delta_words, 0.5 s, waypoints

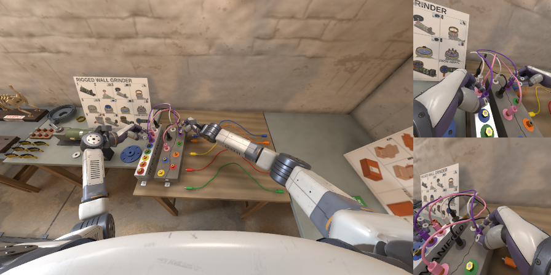R -143 565 504, -78 62 2, -8 -13 99, 2, tips 19 35 124, 17 59 125, 7 45 63, -10 43 56, -22 42 51. L -300 544 443, 78 62 9, 8 4 -100, 2, tips 16 -35 124, 17 -58 125, 7 -45 63, -10 -43 56, -22 -42 51. Base. Head 0 52. Camera 655, 0 78 62, 100 0 0

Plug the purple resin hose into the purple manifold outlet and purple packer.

R down 11 away 1 tipnear 1 cw 7 close 2t501526489i504474488m500500501r500500500l500500500 L down 9 away 2 cw 7 close 2t501474489i503527487r500501500l500500500 B500500500 E499500
